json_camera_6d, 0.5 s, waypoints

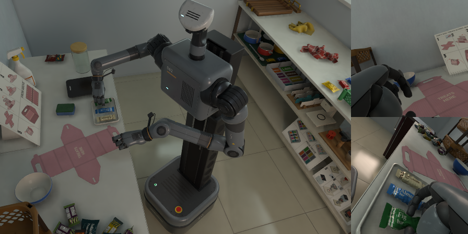R -431 -85 1671, -7 68 73, 8 74 -67, 7, tips 17 29 107, 25 62 109, 6 44 69, -13 41 61. L -257 123 1324, -60 43 68, 74 -4 68, 13, tips 18 -26 107, 26 -67 109, 6 -44 75, -13 -41 67. Base. Camera 1209, 7 -68 -73
{"right": {"position": [-0.431, -0.085, 1.671], "rotation": [0.994, -0.015, 0.106, 0.083, 0.736, -0.672], "gripper": 0.007, "thumb": [0.017, 0.029, 0.107], "index": [0.025, 0.062, 0.109], "middle": [0.006, 0.044, 0.069], "ring": [-0.013, 0.041, 0.061]}, "left": {"position": [-0.257, 0.123, 1.324], "rotation": [-0.313, -0.904, 0.293, 0.736, -0.036, 0.676], "gripper": 0.013, "thumb": [0.018, -0.026, 0.107], "index": [0.026, -0.067, 0.109], "middle": [0.006, -0.044, 0.075], "ring": [-0.013, -0.041, 0.067]}, "base": [0.000, 0.000, 0.000]}

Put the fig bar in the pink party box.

{"right": {"position": [-0.441, -0.084, 1.597], "rotation": [0.992, 0.127, -0.017, -0.104, 0.723, -0.683], "gripper": 0.006, "thumb": [0.017, 0.030, 0.107], "index": [0.025, 0.060, 0.108], "middle": [0.006, 0.044, 0.073], "ring": [-0.013, 0.041, 0.064]}, "left": {"position": [-0.257, 0.123, 1.323], "rotation": [-0.313, -0.904, 0.293, 0.735, -0.035, 0.677], "gripper": 0.013, "thumb": [0.017, -0.026, 0.107], "index": [0.026, -0.066, 0.109], "middle": [0.006, -0.044, 0.075], "ring": [-0.013, -0.040, 0.067]}, "base": [0.000, 0.000, 0.000]}
